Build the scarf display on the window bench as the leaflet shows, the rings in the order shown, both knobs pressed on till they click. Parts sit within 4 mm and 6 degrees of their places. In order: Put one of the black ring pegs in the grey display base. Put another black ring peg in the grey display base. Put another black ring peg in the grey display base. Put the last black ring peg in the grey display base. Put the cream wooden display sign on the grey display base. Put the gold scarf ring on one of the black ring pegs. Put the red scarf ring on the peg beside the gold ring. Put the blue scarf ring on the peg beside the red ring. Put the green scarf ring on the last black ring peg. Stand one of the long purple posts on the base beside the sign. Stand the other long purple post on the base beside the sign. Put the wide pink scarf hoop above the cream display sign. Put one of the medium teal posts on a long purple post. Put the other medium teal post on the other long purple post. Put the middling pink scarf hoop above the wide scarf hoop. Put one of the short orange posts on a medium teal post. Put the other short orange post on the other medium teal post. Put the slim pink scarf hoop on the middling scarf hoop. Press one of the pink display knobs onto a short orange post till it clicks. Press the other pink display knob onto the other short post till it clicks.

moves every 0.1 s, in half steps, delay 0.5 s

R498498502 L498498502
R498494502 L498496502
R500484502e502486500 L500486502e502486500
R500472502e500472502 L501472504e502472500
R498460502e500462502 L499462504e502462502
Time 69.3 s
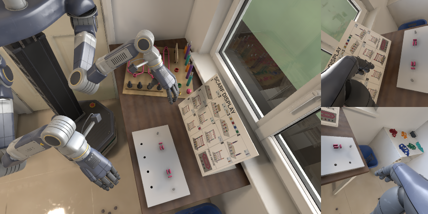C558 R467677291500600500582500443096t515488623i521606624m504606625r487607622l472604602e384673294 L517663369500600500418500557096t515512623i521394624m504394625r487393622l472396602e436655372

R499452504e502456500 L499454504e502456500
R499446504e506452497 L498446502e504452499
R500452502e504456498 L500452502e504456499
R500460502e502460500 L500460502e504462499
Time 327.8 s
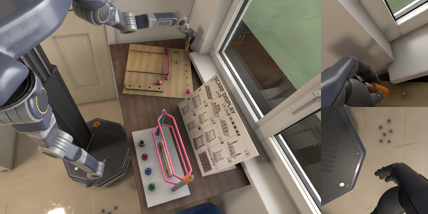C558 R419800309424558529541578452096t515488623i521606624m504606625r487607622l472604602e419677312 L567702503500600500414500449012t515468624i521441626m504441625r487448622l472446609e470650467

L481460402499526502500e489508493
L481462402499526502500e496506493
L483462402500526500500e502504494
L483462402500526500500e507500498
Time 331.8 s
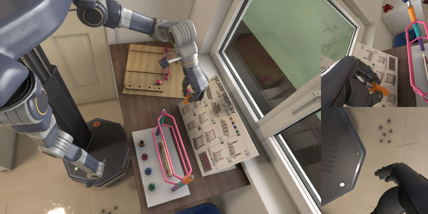C558 R419800309424558529541578452096t515488623i521606624m504606625r487607622l472604602e418677313 L541642353499600501428498570012t515467624i521441626m504441625r487448622l472446609e510633436

B482490501
hold
hold
hold
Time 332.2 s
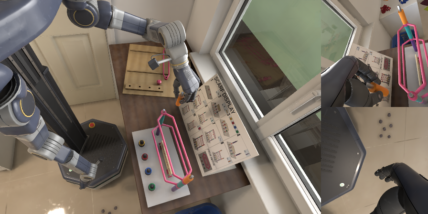C558 R408800306424558529541578452096t515488623i521606624m504606625r487607622l472604602e407677309 L530643351499600501428498570012t515467624i521441626m504441625r487448622l472446609e499632433

hold
hold
hold
hold
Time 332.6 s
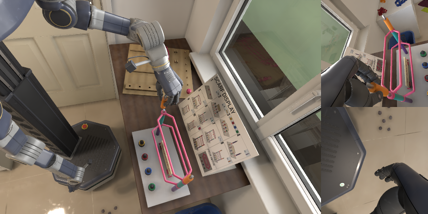C558 R397800302424558529541578452096t515488623i521606624m504606625r487607622l472604602e397677306 L518642347500600502428499570012t515467624i521441626m504441625r487448622l472446609e489633430

hold
hold
hold
L496518501
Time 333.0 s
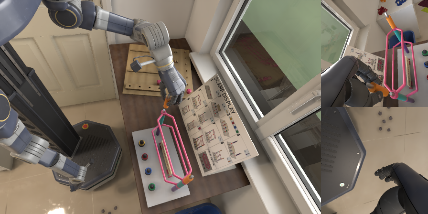C558 R398800303424558529541578452096t515488623i521606624m504606625r487607622l472604602e397677307 L520642348499600501428499570012t515467624i521441626m504441625r487448622l472446609e490633430

L495536503
L497526503
Lt501487496i499511496
hold
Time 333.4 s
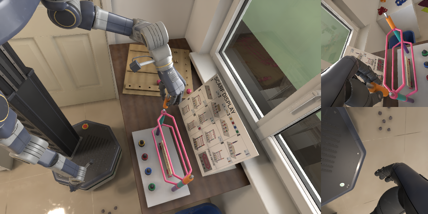C558 R398800303424558529541578452096t515488623i521606624m504606625r487607622l472604602e397677306 L520642348499600501428498569012t515467624i521441626m504441625r487448622l472446609e490633430

hold
hold
L498502499496500499500
L500504500494500500500
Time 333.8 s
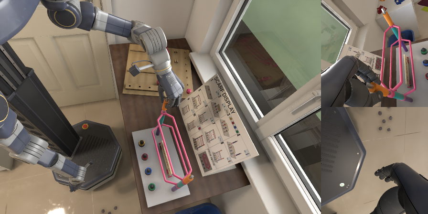C558 R398800303424558529541578452096t515488623i521606624m504606625r487607622l472604602e397677306 L520648348499600501428498569012t515467624i521441626m504441625r487448622l472446609e487636432

L500506500
L498510499
L498512501
L498510501
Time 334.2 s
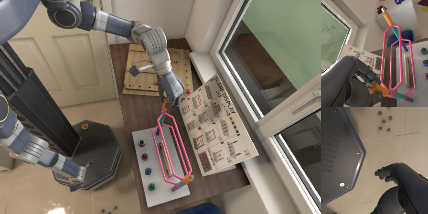C558 R398800303424558529541578452096t515488623i521606624m504606625r487607622l472604602e397677306 L520648348499600501428498569012t515467624i521441626m504441625r487448622l472446609e487636432

L498508499
L496510499
L498510501
L498510501
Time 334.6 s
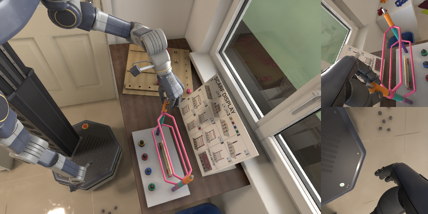C558 R398800303424558529541578452096t515488623i521606624m504606625r487607622l472604602e397677306 L520650348499600499428500570012t515467624i521441626m504441625r487448622l472446609e485639432

L498510499
L498508499
hold
hold
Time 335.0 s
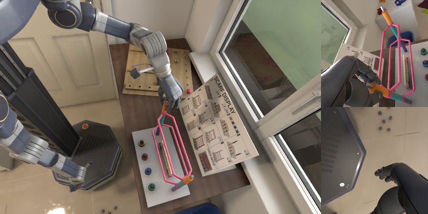C558 R398800303424558529541578452096t515488623i521606624m504606625r487607622l472604602e397677306 L520652348499600499428500570012t515468624i521441626m504441625r487448622l472446609e485640432

L498500499
hold
hold
hold
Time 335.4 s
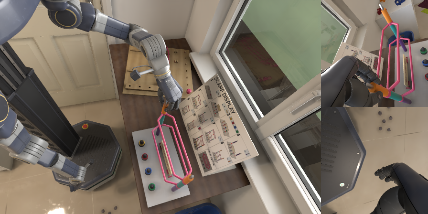C558 R398800303424558529541578452096t515488623i521606624m504606625r487607622l472604602e397677306 L520654348499600498428500569012t515468624i521441626m504441625r487448622l472446609e484641433

L498498499
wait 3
L498500501t502491497i499508497m500503499
Lt500497499i500502499m500501499
Lt500501500i500499500m500499500r500499500l500499500
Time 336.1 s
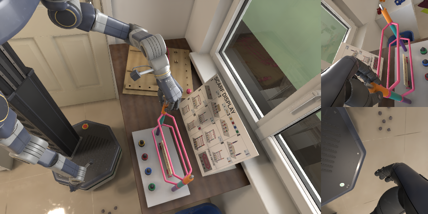C558 R398800303424558529541578452096t515488623i521606624m504606625r487607622l472604602e397677306 L520654348499600499428500570012t515468624i521441626m504441625r487448622l472446609e484641433

Lt500502500i500498500m500497500r500497500l500497500
Lt500503500i500497500m500496500r500496500l500496500
Lt500504500i500495500m500495500r500494500l500494500
Lt500506500i500491499m500494500r500490500l501489500
Lt500504500i500493499m500495500l500490500
Li500496500r500490500l500491500
Lr500494500l500495500
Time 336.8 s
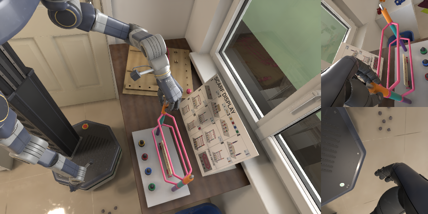C558 R398800303424558529541578452096t515488623i521606624m504606625r487607622l472604602e397677306 L520654348499600499428500570017t515470624i521439626m504438625r487445622l472443609e484641433

L498492499
L498472499i499501500
L496452501
L497438503
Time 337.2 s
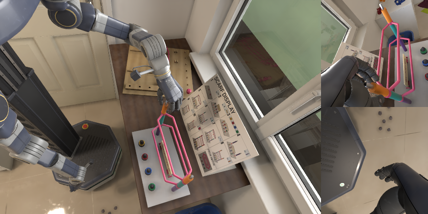C558 R398800303424558529541578452096t515488623i521606624m504606625r487607622l472604602e397677306 L520654348499600499428500570029t515475624i522431625m503432625r487436622l472433609e484641433

L499438512499498502500t500505500i500495500m501495500r500495500l500494500
L502468546499494502500t500511500i500488500m501488500r500488500l501490500
L505502580500490500500m500489500l500491500e468514556
L508528593500488500500l500493500e451530565
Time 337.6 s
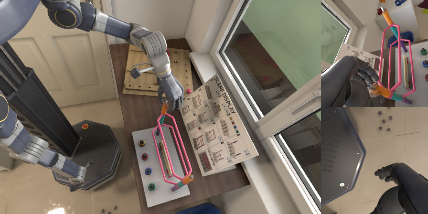C558 R398800303424558529541578452096t515488623i521606624m504606625r487607622l472604602e397677306 L520648348499600498428500570030t515476624i521431626m503431625r487431622l472429609e486638432

L508542593500486500500
L506546591500486500500
L507546589502486499500
L507546589502486499500
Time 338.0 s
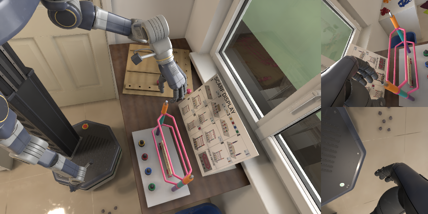C558 R398800303424558529541578452096t515488623i521606624m504606625r487607622l472604602e397677306 L520641355498600498426500567045t515483624i521423626m504423625r487423622l473421609e487635433

L507546589502486501500e427536532
L507546589502484501500e429530526
Re499500504 L507546589500484500500e429532516
L507548589500484500500e433530509
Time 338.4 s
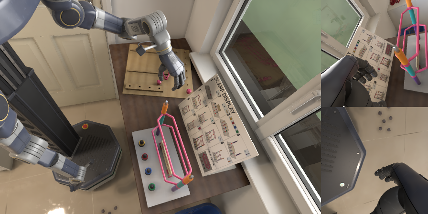C558 R398800303424558529541578452096t515488623i521606624m504606625r487607622l472604602e397677306 L523651378499600498418500558052t515487624i521419626m504419625r487419622l472416609e470646448

L507546589502484499500
L507546589502484499500
L507546589502484501500
L507546587500484500500
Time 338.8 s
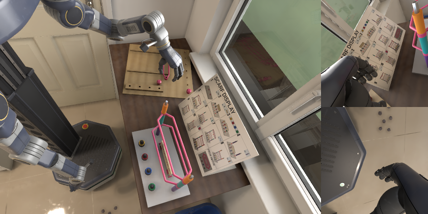C558 R398800303424558528541578452096t515488623i521606624m504606625r487607622l472604602e397677305 L525661396499600498413500549053t515487624i521419626m504419625r487419622l472416609e457652453

L507546589500482500500e462510496
Re501500498 L507546589502482501500e469506500
L507546589502484499500e476506498
L509546589502484499500e482504499
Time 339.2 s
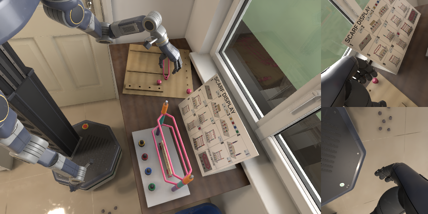C558 R398800303424558529541578452096t515488623i521606624m504606625r487607622l472604602e397677307 L526672417500600499407500538053t515487624i521419626m504419625r487419622l472416609e443659454

L507546589502484499500e487500501
L507546589501486498500
L507546589500486500500
L507546589502486501500
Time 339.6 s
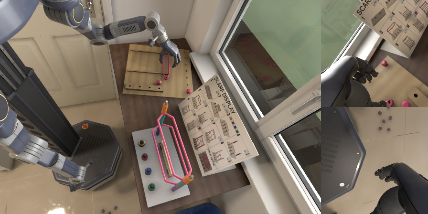C558 R398800303424558529541578452096t515488623i521606624m504606625r487607622l472604602e397677306 L528683437499600499403499525053t515487624i521419626m504419625r487419622l472416609e434662453

L507548587502486499500
L505554578501486498500
L503560565501488498500e510492509
L502558540502492499500
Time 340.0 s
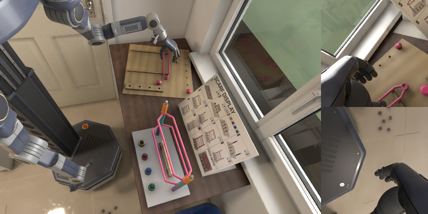C558 R398800303424558529541578452096t515488623i521606624m504606625r487607622l472604602e397677306 L530694457500600499401500514053t515487624i521419626m504419625r487419622l472416609e431662453

L500550516
L498528501
hold
L499496498
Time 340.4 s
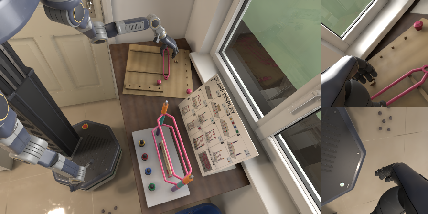C558 R398800303424558529541578452096t515488623i521606624m504606625r487607622l472604602e397677306 L532706476500600499400500504053t515487624i521419626m504419625r487419622l472416609e433660454

hold
hold
hold
L499496498
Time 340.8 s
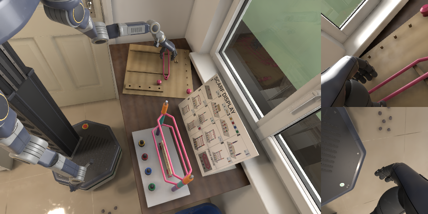C558 R398800303424558529541578452096t515488623i521606624m504606625r487607622l472604602e397677306 L532715480500600500400500501053t515487624i521419626m504419625r487419622l472416609e435660454

L499496498
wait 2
L498514499500498500500
L498528499
L497532497
